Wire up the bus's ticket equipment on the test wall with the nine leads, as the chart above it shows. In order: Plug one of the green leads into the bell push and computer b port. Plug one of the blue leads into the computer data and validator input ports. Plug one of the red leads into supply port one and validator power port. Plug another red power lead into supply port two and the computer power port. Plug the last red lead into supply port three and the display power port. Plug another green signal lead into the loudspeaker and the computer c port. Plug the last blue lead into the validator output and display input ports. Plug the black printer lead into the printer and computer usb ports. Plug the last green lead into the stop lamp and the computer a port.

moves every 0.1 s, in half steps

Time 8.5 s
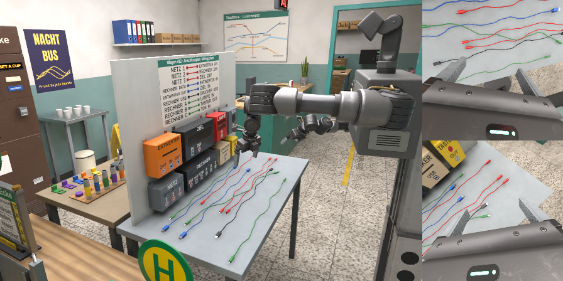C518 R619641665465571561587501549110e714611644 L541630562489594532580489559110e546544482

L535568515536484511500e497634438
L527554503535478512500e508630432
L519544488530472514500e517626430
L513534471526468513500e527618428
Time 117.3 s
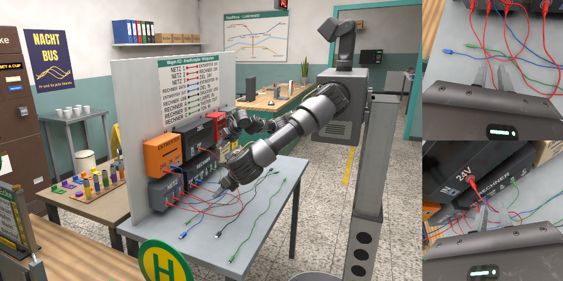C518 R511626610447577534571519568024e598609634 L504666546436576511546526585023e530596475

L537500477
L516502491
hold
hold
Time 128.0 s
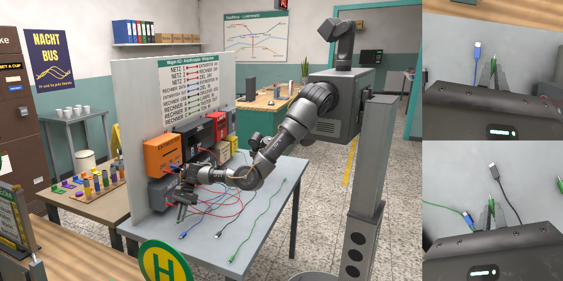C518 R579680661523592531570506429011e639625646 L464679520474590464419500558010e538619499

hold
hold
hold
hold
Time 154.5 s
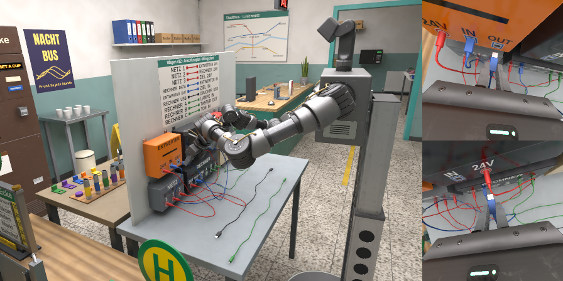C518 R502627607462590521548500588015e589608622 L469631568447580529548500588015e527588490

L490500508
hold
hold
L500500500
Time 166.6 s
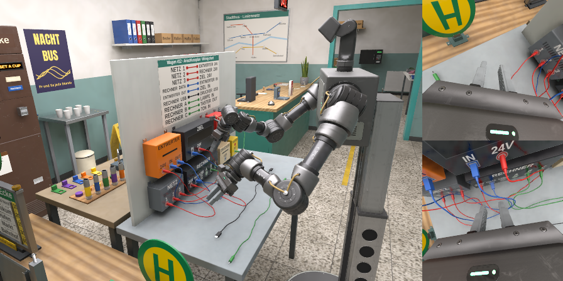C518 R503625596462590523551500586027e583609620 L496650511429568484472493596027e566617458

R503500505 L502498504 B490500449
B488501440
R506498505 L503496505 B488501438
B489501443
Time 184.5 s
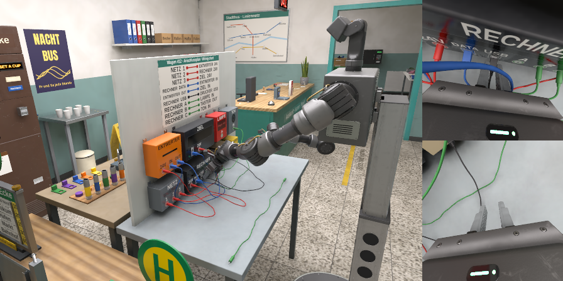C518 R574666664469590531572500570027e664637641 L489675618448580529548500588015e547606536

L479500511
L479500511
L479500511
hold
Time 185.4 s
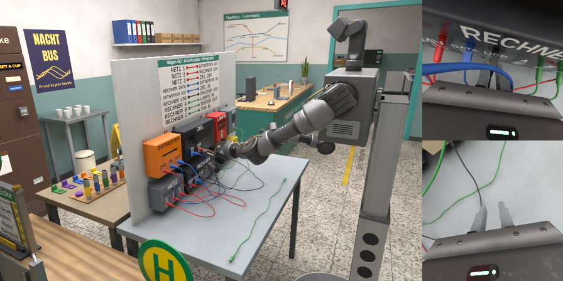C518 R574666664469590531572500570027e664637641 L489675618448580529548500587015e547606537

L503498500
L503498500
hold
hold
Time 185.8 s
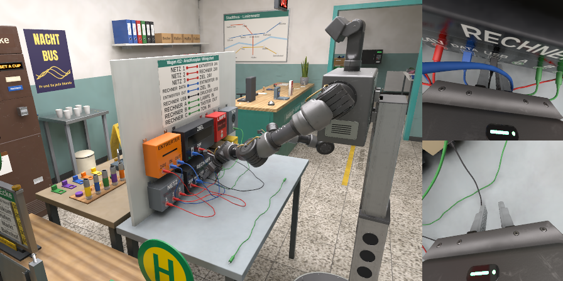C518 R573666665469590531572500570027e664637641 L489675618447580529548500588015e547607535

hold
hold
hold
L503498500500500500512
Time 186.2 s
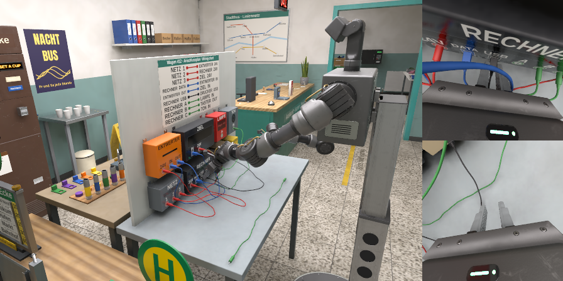C518 R573666665470590531572500570027e664637641 L489675618447580529548500588015e547607535

hold
hold
hold
L505492494
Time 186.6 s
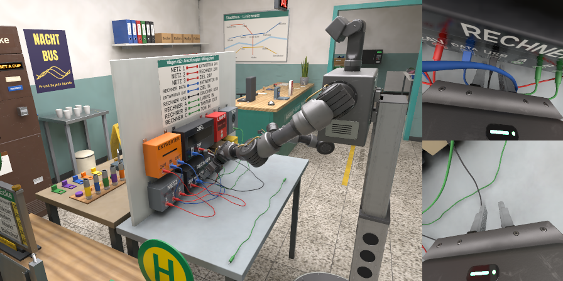C518 R573666665469590531572500570027e664637641 L489674618447580529548500588027e547607535

L516474488
L536466478
L555468466
L570478455
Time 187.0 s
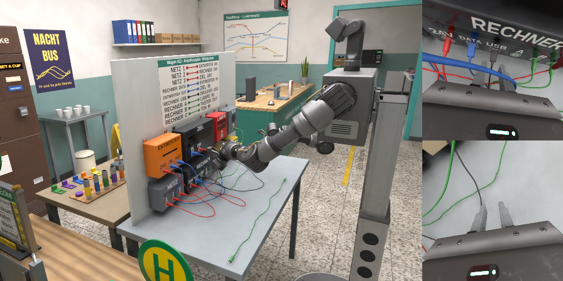C518 R573666665470590531572500570027e664637641 L494669615447580529548500588027e546611525

L579486448499500501500
L588494444e522536431
L588496444e523532435
L588496444e528530439
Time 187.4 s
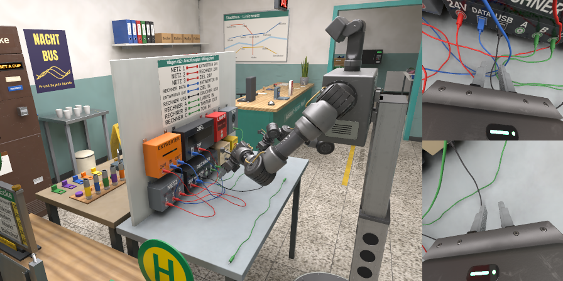C518 R573666665469590531572500570027e664637641 L514666602446579529548500588027e550618510

L589496443
L581496449
L563498460
L542500474
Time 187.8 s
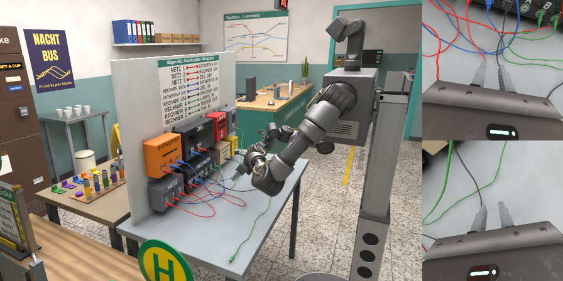C518 R573666665469590531572500570027e664637641 L530665591447579529548500588027e556623499

L519500488
hold
hold
hold
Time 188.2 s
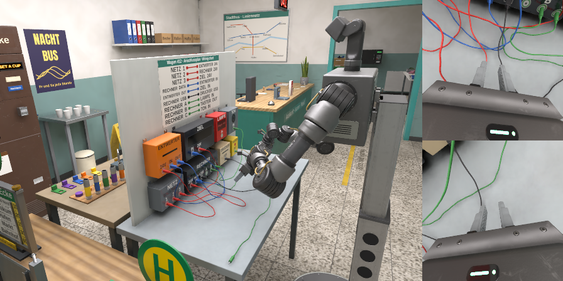C518 R573666665470590531572500570027e664637641 L532665590447579529548501588027e556623498

hold
B497500500
B486500500
B470500500
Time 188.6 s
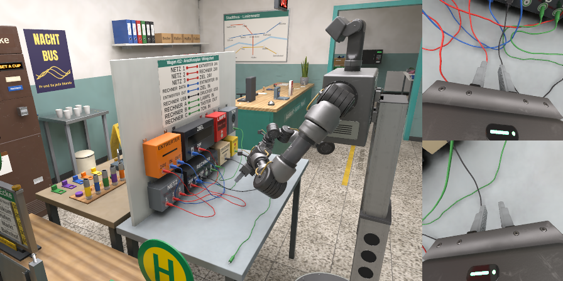C518 R574667664470590531571500570027e666637640 L533666589447580528548501588027e559624496

B457500498
B449500497
B447500497
B452500498
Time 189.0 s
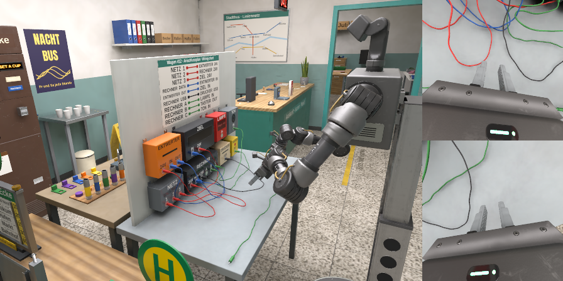C518 R593666653469590531572500570027e684637630 L553665578446579529548501588027e576624486

B464500499
B481500499
hold
hold
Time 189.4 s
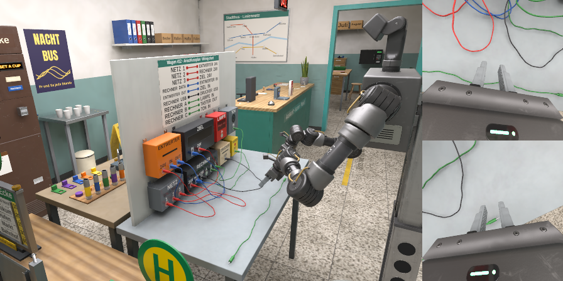C518 R603666648469590532572500569027e693637625 L562665573446579529549501587027e584623482

hold
hold
hold
hold
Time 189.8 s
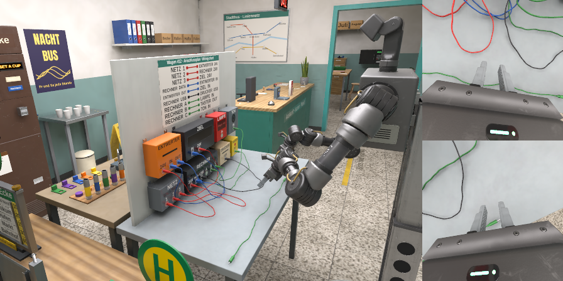C518 R601666648470590531572500570027e693637625 L561665574447579529548501588027e584624481

hold
R497502503
hold
hold
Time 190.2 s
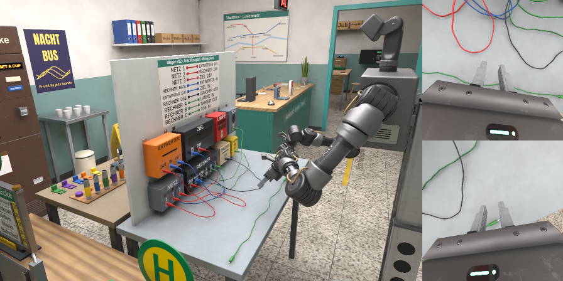C518 R601666649470590531572500570027e693637625 L560665574447580529548501588027e584623481

R504498493500510500497 L488498468500490500497
R507500490500520500500 L474500436500478500500
R505500488500526500500 L461502411500470500500
R505502486500528500500 L453502396500464500500
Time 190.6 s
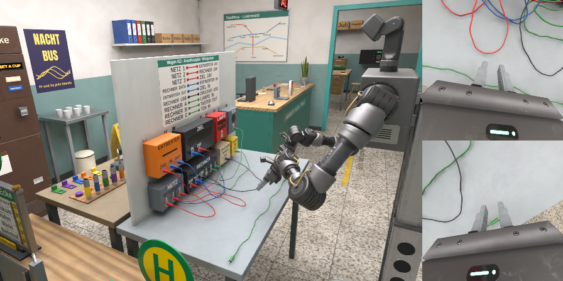C518 R602666647473590535580500560024e692635630 L556665562443580521536501593024e586624474

R506502484500528500500 L453500391500464500500
R508502485500530500500 L453500391500462500500
R508500485500530500500 L453500391500462500500
R508500485499530499500 L453500388499462501500
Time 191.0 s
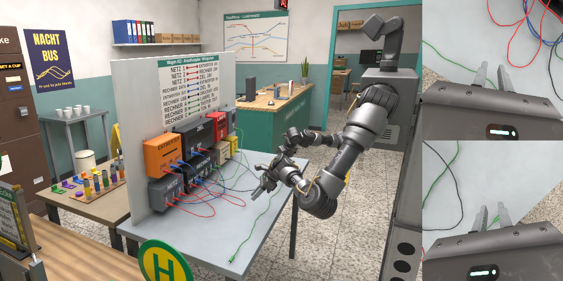C518 R603666644481590540591500542024e689632635 L545666539440580506509500600024e590624460

R508502483499530499500 L454500389499462501500
R505502483500530500500 L454500389499462501500
R506502484500530500500 L454500389500462500500
R508500485500528500500 L457500392501462501500
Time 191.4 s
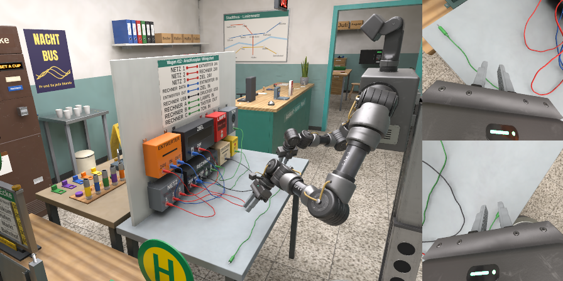C518 R605667640491590543598500520024e684630636 L535666516441580489482500598024e596623449

R509500484500530500500 L457500389499462501500
R508500483499528501500 L456500390499462501500
R505504483497528503500 L456500390500462500500
R503510484497526506500 L457502392500462500500
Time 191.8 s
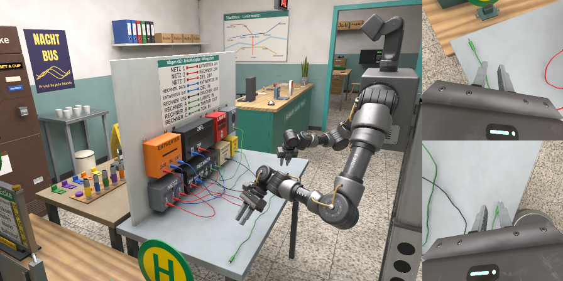C518 R606667637499590543600501499024e680629635 L525666492446580473455500589024e601623444

R504516487499526507500 L460504397499462501500
R505524491499528504500 L464510406499462501500
R505536494497530500500 L475528435499462501500
R504544496500530497500 L488550462500462500500
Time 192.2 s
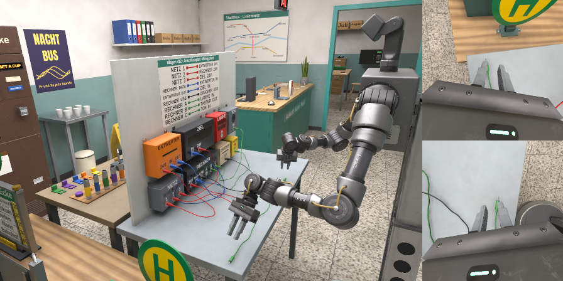C518 R607672634506591542598504478024e678630633 L518669473455580459432500573024e600623444

R504544498500528494500 L496558483499466499500
R504536501501522493500 L501550496500474500500
R503522500501512496500 L503528500499484501500
L504510501
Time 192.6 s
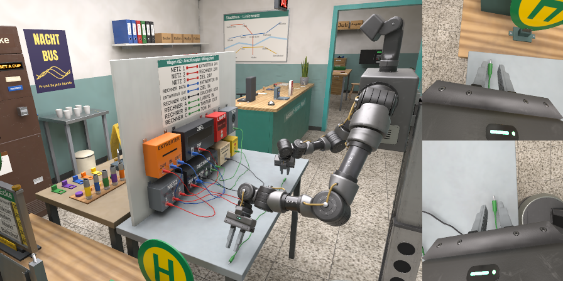C518 R608680634516590541593500463024e674630629 L517679470465579451419500558024e596623448

L501500501500500500500
R501498499
hold
hold
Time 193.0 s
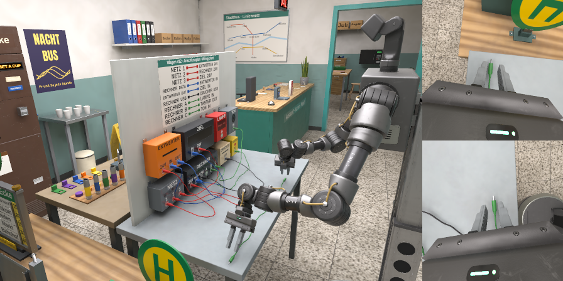C518 R608680634516590541593500463024e674630629 L518679470465579450419500558024e596623449

hold
hold
L501500501
hold
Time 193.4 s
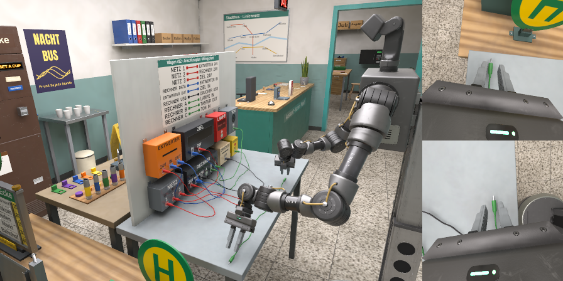C518 R608680634516590541593500463024e674630629 L518679471465579451419500558024e596623449

hold
hold
R500518500499512499500 L500518500500490500500
R500536500499520499500 L501536501500482500500
R499540499499518499500 L500540503500484500500
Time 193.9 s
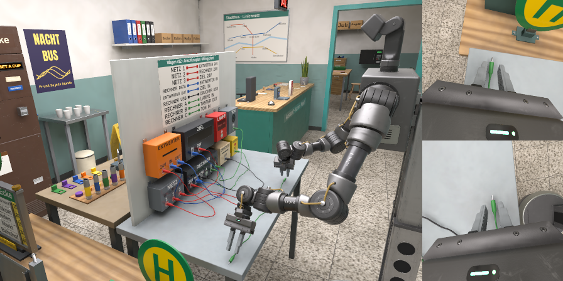C518 R608682634518590539591500458024e673630627 L518682471467579449416500554024e595623452

R500534500500512500500 L499534501501490501500
R501530499 L501530501
R503526500 L503524500500498500500
R501516499
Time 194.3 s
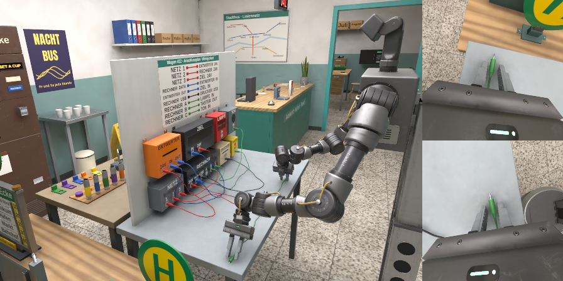C518 R608690634522590538587499452024e672631624 L518690471470580447413500549024e594624455

L500504500
hold
R499504499499500501476 L499502501500500500476
hold
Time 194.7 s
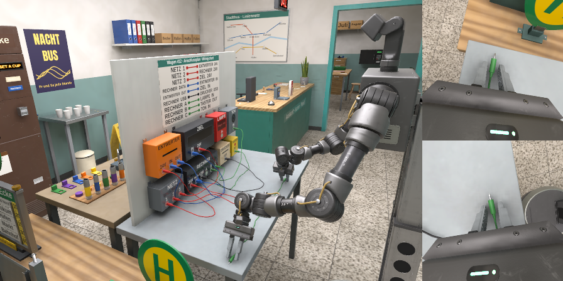C518 R608691634521590538587500451023e672631624 L518690471470579447412500548023e594624456

hold
hold
hold
hold
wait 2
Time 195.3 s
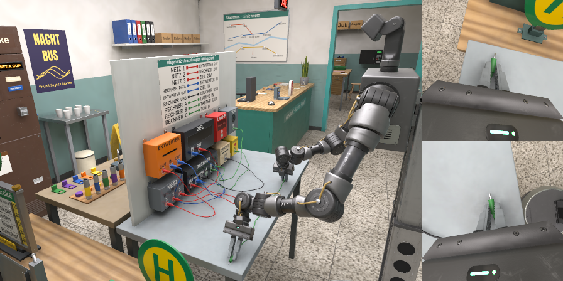C518 R608691634521590538587500451010e672631624 L518690471470579447413500548010e594624456

R495480503500490500500 L499478501501510499500
R493456505500480500500 L496454502501518499500
R496444504500478500500 L497442500500520500500
R499450501500482500500 L499450501500518500500
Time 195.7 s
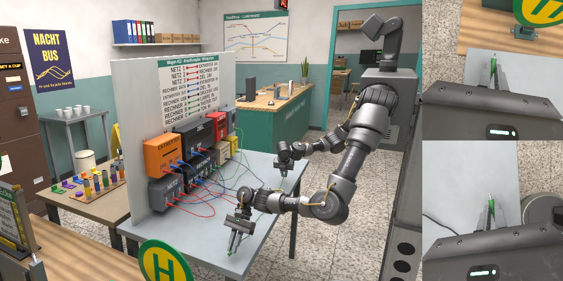C518 R607682634516590540593500463010e674630628 L517681471465580451419500559010e596624450

R500470500501490499500 L500470500
L499490499
hold
hold
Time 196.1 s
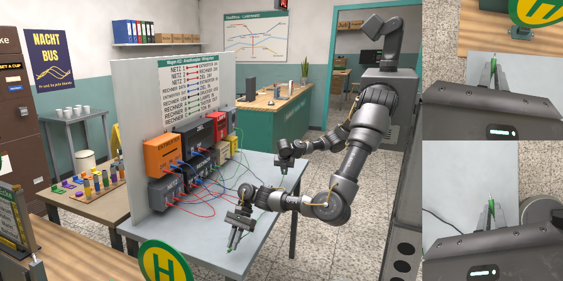C518 R607680634516590541594499466010e674630629 L517679471464580452421500561010e597623449

hold
B502500499
B512500494
B527500486
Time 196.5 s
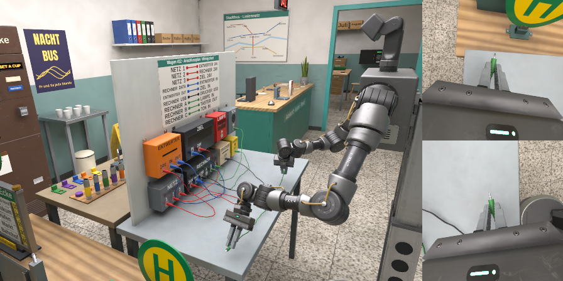C518 R606679636515590541593500464010e673630630 L515678474463580453421499562010e595623450

B542499478
R491508510 L489506509 B550499474
R495506509 L492504509 B552499474
B548499476
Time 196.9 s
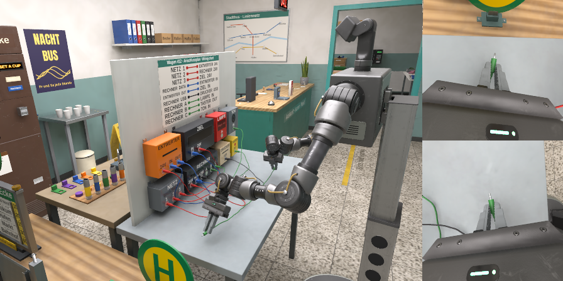C518 R595680655519590539590499457010e663630642 L491679501460580455426501567010e572623468

B536499481
R507494493 B521500490
hold
hold
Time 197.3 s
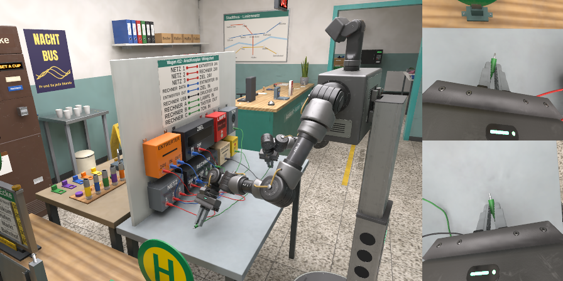C518 R592680662520590539589499455010e658630648 L484679510459580456428501569010e561623478

hold
hold
L497502503
hold
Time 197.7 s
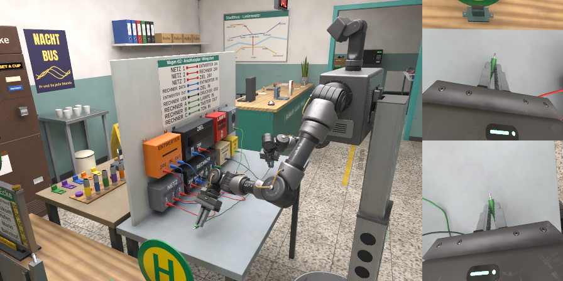C518 R592680661520590539589499455010e658630648 L485679509459580457428500569010e561623477

hold
hold
hold
hold
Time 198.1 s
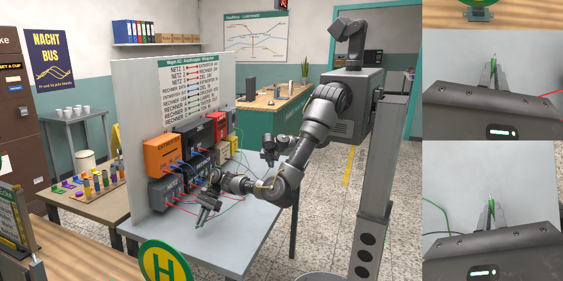C518 R593680660520590539589500455010e658630648 L485679509458580457428500569010e561623477

R483486507503488500500 L514488523501510501500
R468470512504476501500 L531476546504520504500
R460460515506468503500 L546466563506530505500
R457456515509466502500 L552462571507534504500
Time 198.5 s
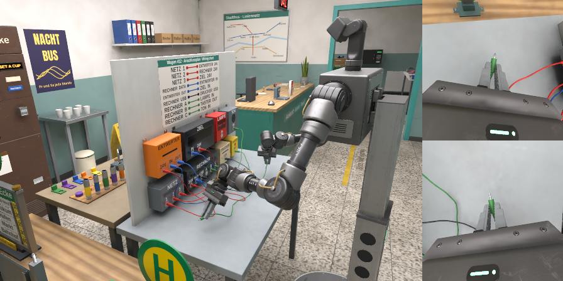C518 R586674663512588545596502472010e656628651 L492673519450580467440496580010e563623474

R454454515509464502500 L555462579507536504500
R453456517507464501500 L554468583507534504500
R450456517507464501500 L555474592507534501500
R451456515509464502500 L555482598510534498500
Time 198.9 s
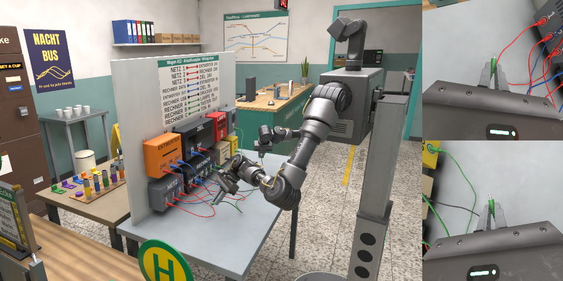C518 R575664666498586552600503498010e653624655 L504667537442580485462490592010e563621472

R453456514507464501500 L556492599510534498500
R454456512506464500500 L554496599508534500500
R452454511504464498500 L548496602506532500500
R453456514504464498500 L545498605503532503500
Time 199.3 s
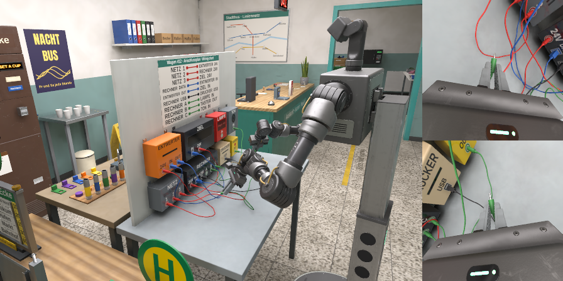C518 R566654669484584553597502525010e649622657 L515666558441581503486485598010e560623478

R454458512504464496500 L540496605500534508500
R454456512503464494500 L535496604498536511500
R455456511501464493500 L525496603496534510500
R455458511501464490500 L514498604495534509500
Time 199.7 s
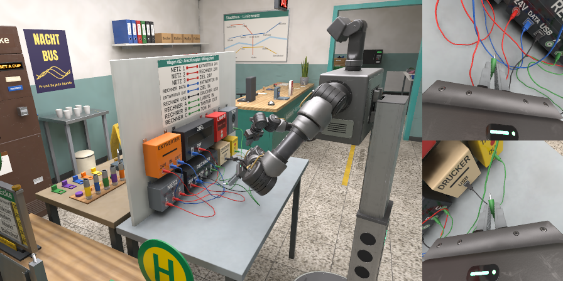C518 R556645672475584548587497550010e645620655 L522665581437576517512487599010e546617492

R458458508501464490500 L494498597495532506500
R458458508501466490500 L475500588496530502500
R458458508502466489500 L457502577497528500500e504508549
R457458509501466487500 L447504571497524497500e501504550
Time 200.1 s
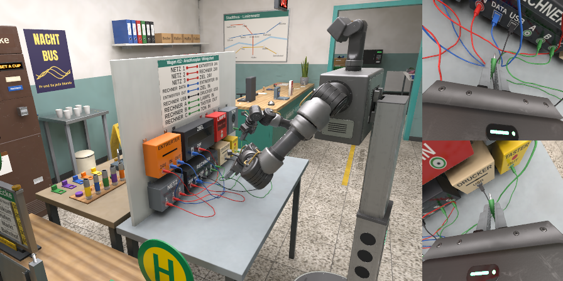C518 R547636674470586542571490570010e636618650 L516665599440575528533491594010e545617505

R457458509501464487500 L438504566497522495500e500500551
R459460509499466489500 L444506560497522492500e499496552
R466464507501470490500 L450504552497520495500
R473472506501476493500 L464502540498514496500
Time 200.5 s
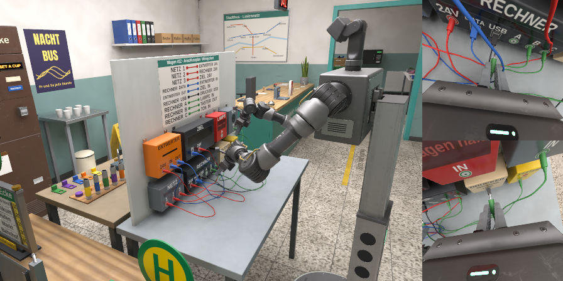C518 R539630676469588535553486584010e626611647 L506667610448579533545492589010e544616517

R485482502501486496500 L480500522499508499500
hold
hold
hold
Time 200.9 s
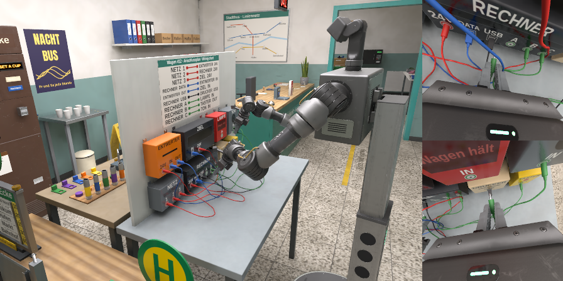C518 R537627676468589533547485587010e624609646 L503667613450579535548492587010e544615520

hold
hold
R500500503
hold
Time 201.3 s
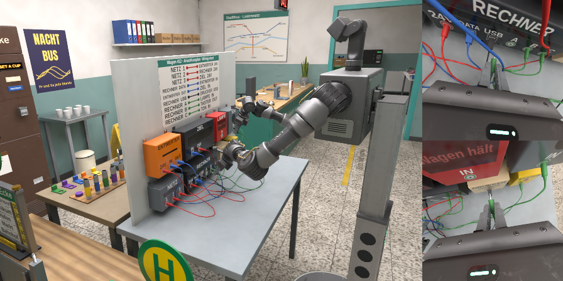C518 R537627676468589533547485587010e624609647 L503667613450579535548492587010e544615520

hold
hold
L499500504
L497510519
L495522539
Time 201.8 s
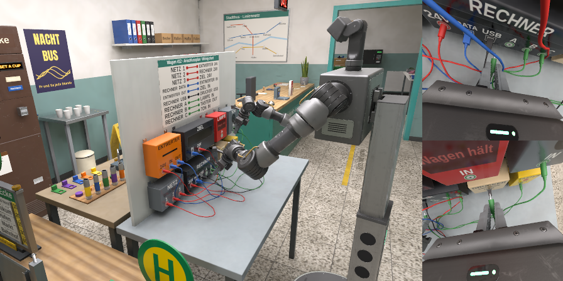C518 R537627676468589533548484587010e624609647 L503668616450579535548492587010e544615521

L496528550
L496528553
R501500501 L495526544
L491518535
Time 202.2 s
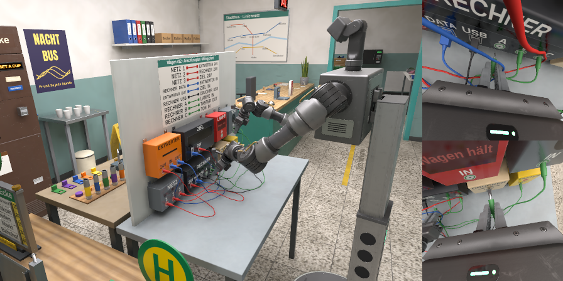C518 R537627676468589533548485587010e624609647 L501674626450579534548492588010e545613532

L487510523
L485506516
hold
L499502504
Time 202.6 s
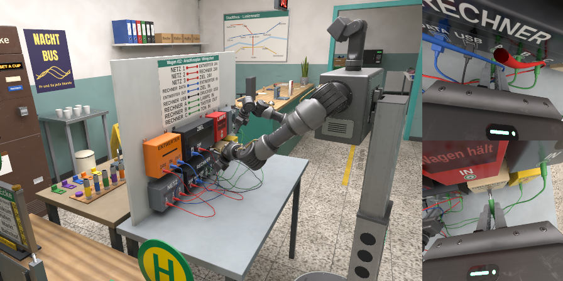C518 R537627676468589533547485587010e624609647 L499675628450579535548492588010e545611537

hold
hold
hold
L499500504
